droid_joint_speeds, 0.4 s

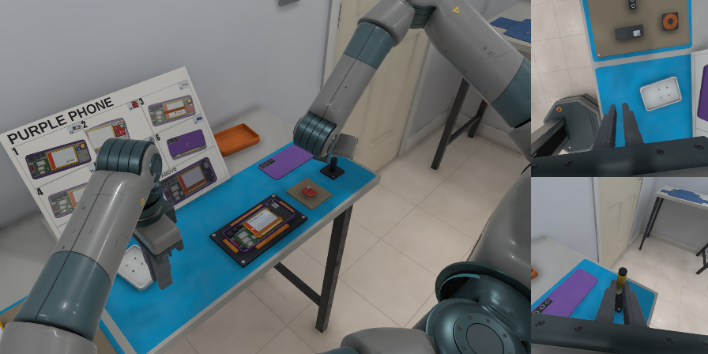R joints 121 5 -124 116 -83 100 -14, 533 -158 940, 28 -72 -64, -93 -37 0, 14. L joints 100 64 -86 116 -81 100 -39, 512 372 940, 0 0 -100, 100 -2 0, 13. Torso joints 584. Base. Camera 83 537 1545, 53 -53 -66, -70 -71 0

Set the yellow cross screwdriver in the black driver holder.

[0.00, -0.01, 0.00, 0.00, 0.00, 0.00, 0.00, 0.66, 0.00, 0.00, 0.00, 0.00, 0.00, 0.00, 0.00, 0.90, 0.000, 0.000, 0.000, 0.000]
